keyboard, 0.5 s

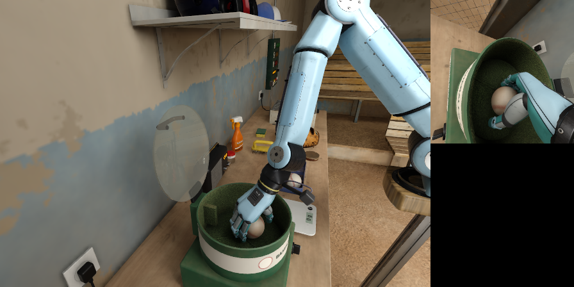R 97 504 485, 10 97 24, -87 20 -45, 81, tips 15 -1 124, 21 94 126, 4 96 125, -12 95 121, -27 95 107. Camera 661, -2 43 90, 100 4 0

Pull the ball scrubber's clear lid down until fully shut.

> a16 r35 s7 i1 e2 j3 z9 thumb 0 -5 0 index 0 5 0 middle 0 4 0 ring 0 5 0 little -1 4 -2
